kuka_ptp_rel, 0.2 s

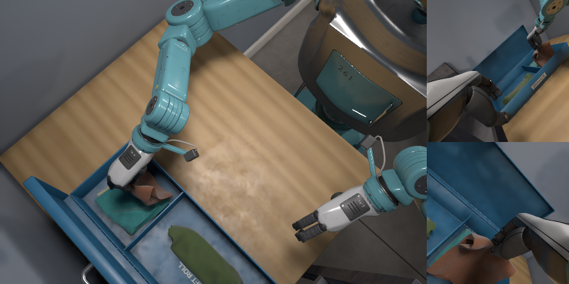R joints 81 33 -54 85 33 -75 45, 707 -226 970, 24 -3 -97, 97 -8 24, 0, tips 14 36 125, 21 50 126, 4 50 126. L joints 79 36 -47 134 43 -99 60, 503 110 1047, 28 -13 -95, -93 20 -31, 41, tips 15 -19 124, 21 -75 126, 4 -75 125. Torso joints 226. Base. Camera 682 9 1773, -22 -20 -96, -69 72 1

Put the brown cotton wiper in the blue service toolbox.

R: PTP_REL {A1 0.11, A2 -0.26, A3 0.15, A4 -1.01, A5 0.50, A6 0.41, A7 -0.47}
L: GRIP(40.3)
